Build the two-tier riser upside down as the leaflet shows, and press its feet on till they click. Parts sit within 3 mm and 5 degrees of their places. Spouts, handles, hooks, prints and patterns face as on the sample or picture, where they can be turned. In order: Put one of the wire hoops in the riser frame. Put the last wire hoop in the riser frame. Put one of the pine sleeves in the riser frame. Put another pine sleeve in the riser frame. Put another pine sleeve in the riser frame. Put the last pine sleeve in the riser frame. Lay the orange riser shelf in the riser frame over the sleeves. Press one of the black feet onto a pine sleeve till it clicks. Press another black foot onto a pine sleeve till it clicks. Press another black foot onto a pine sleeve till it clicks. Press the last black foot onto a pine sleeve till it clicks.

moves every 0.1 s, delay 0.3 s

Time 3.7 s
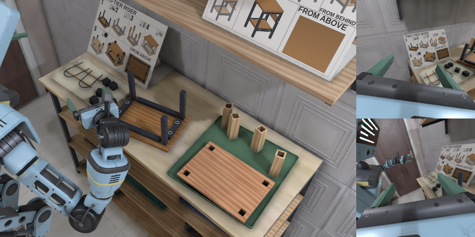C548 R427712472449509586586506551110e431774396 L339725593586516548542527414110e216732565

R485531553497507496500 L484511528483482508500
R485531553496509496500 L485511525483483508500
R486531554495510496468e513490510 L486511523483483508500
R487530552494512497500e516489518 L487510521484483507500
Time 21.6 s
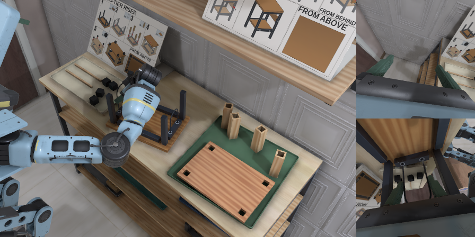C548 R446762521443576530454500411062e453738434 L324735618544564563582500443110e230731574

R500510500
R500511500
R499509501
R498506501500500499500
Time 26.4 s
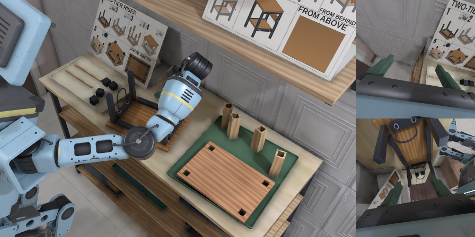C548 R492731498446577533449501414074e477721426 L358735612547564560578500438110e262730574

B514470489
B512475490
B509480492
B507484494
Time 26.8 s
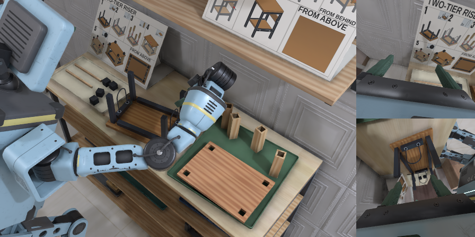C548 R512731486447577535445501416074e496721414 L384735606550564558576500434110e288730572

B505489496
hold
hold
L498500501500500500500
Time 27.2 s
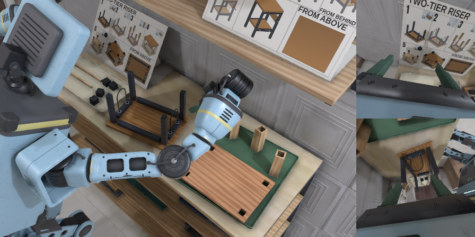C548 R522731480448577536443501418074e503721408 L396735603551564557574500433110e298730571

L499500500
hold
hold
hold
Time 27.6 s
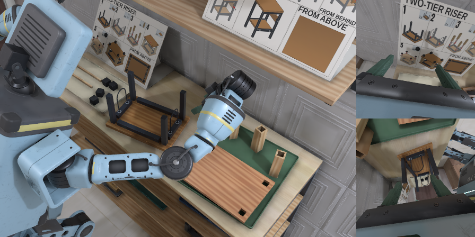C548 R522731480448577536443501418074e503721409 L397735603551564557574500433110e298730571

hold
R504501499500498497500 L497495497
R509503497500496494500e500494502 L494488493
R515507496500492488500e499490501 L488476487
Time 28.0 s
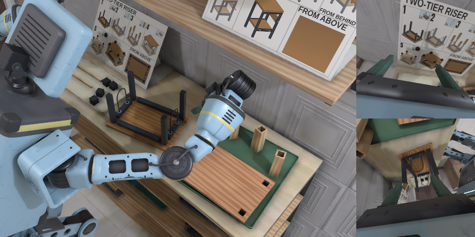C548 R523731480448577536443501418074e503721408 L397735603551565557574501433110e299730571

R521511494500489482500 L483466482
R524514493500487479500 L478455476
R525516493500486478500 L475451474500501501500
R526516494500486477500 L476453475
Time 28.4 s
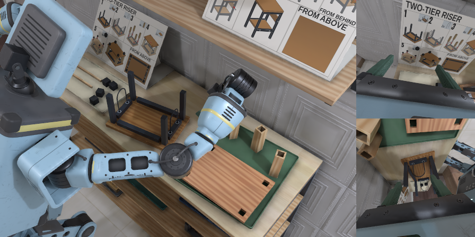C548 R528734479456583533451508413074e503718409 L393728599551564557574501433110e297729570

R527516494500486476500 L479460478
R527515494500486477500 L486473485
R527513494500486477479 L492483491
R527511494500486477500 L497492496
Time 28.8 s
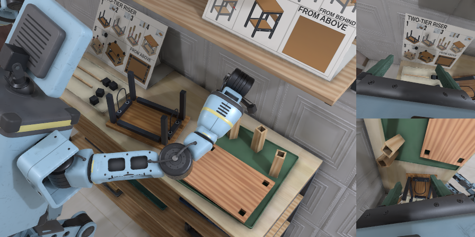C548 R539740476479594526475521405074e503717408 L383708588551564557573501432110e296721570

R527509494501486477500
R529507494501486477500
R530504495500486477500
R529502495500486477500
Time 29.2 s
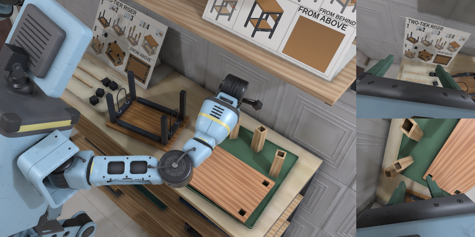C548 R550746474507596526503526403053e503719403 L380702584551565557573501432110e297718570

R529501495500486477500
R529501495500486477500
R528503497501486478500
R525506499501487479500
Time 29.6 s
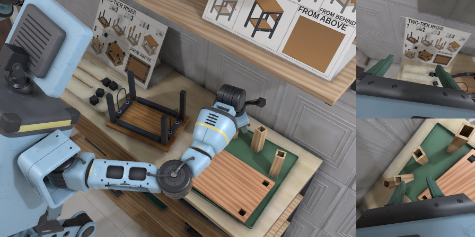C548 R563747472533589531532520407053e502722396 L380702584551565557573501432110e297718570

R521509501500488480500
R514511503500491485500
R508510503501495492500
R504506502501498497500
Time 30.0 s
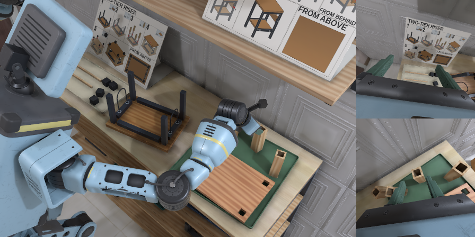C548 R574749471553575540554507416053e501725389 L380702584551565557573501432110e297718570

R502503500
R501501500
hold
hold
